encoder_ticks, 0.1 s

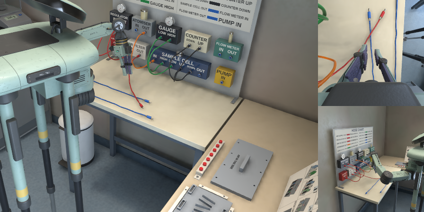R joints -83 97 66 114 -121 -99 40, 596 113 133, -1 -30 -95, -98 -19 7, 20. Torso joints 616. Base. Camera -470 -1131 984, 62 57 -54, 71 -70 8
1100,3154,2801,3340,667,927,2507,20,616,0,0,2048

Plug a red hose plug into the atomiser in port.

1142,3146,2794,3371,665,931,2540,20,617,0,0,2048
